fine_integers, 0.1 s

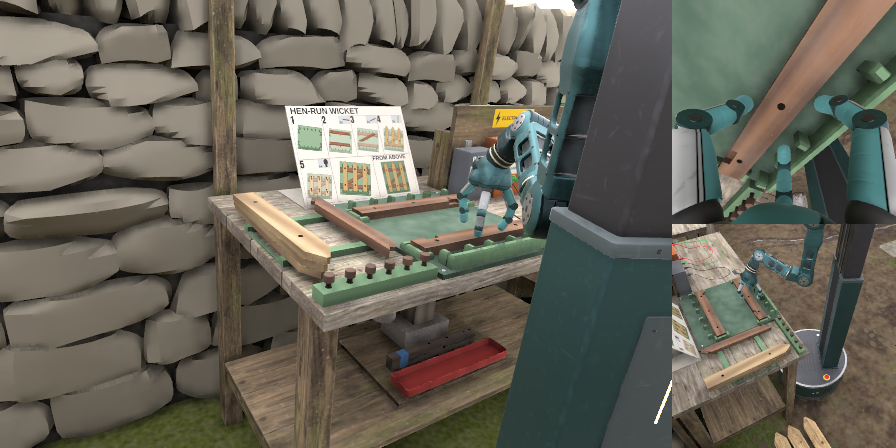R 403 -38 47, 2 0 -100, -87 -49 -2, 82, tips 0 -49 153, 42 24 152, -43 25 153. Base. Camera -528 431 388, 93 -13 -35, -11 -99 6
40312,-3823,4740,-27031,15844,-254,8185,0,-4935,15253,4220,2437,15247,-4295,2480,15256,0,0,0

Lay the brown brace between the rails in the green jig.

41223,-619,7635,-28579,12800,-238,7378,0,-4435,15253,3820,2236,15247,-3895,2180,15256,1,0,3
